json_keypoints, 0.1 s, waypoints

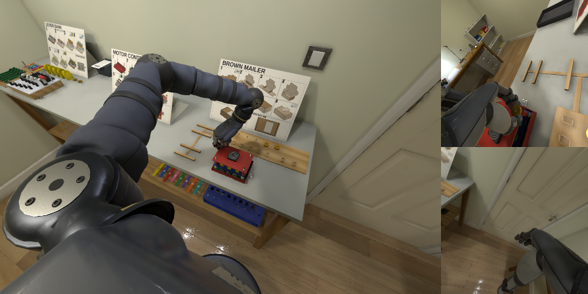R 358 -451 331, 0 0 -100, 100 0 0, 96, tips 15 -12 123, 21 106 124, 4 106 125, -13 107 122, -28 104 102. L 478 321 91, 3 -2 -100, 90 -44 3, 16, tips 15 -32 124, 25 -63 125, 5 -63 125, -10 -43 56, -22 -42 51. Base. Head 38 50. Camera 111 48 623, 50 40 -77, 62 -78 0
{"right": {"points": [357.8, -451.2, 451.2, 299.7, -451.2, 331.3, 415.7, -451.2, 331.2], "thumb": [14.9, -12.0, 123.1], "index": [21.1, 105.6, 124.2], "middle": [3.9, 106.2, 125.3], "ring": [-12.6, 106.7, 121.6], "little": [-28.2, 104.4, 102.2]}, "left": {"points": [474.8, 323.1, 210.9, 494.1, 313.1, 91.5, 461.5, 329.1, 90.4], "thumb": [14.5, -31.6, 123.6], "index": [24.6, -62.8, 125.1], "middle": [5.4, -63.0, 124.7], "ring": [-10.3, -42.6, 55.6], "little": [-22.0, -42.1, 51.1]}, "base": [0.0, 0.0, 0.000], "head": [0.670, 0.880]}

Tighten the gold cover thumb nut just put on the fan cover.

{"right": {"points": [357.8, -451.7, 450.9, 299.8, -451.6, 331.0, 415.8, -451.6, 330.9]}, "left": {"points": [474.5, 322.0, 211.9, 488.2, 315.3, 92.3, 467.3, 324.9, 91.6], "thumb": [15.0, -31.6, 123.5], "index": [25.6, -62.9, 124.9], "middle": [5.9, -63.7, 124.6], "ring": [-10.6, -41.8, 56.5], "little": [-21.2, -40.9, 52.3]}, "base": [0.0, 0.0, 0.001], "head": [0.667, 0.880]}
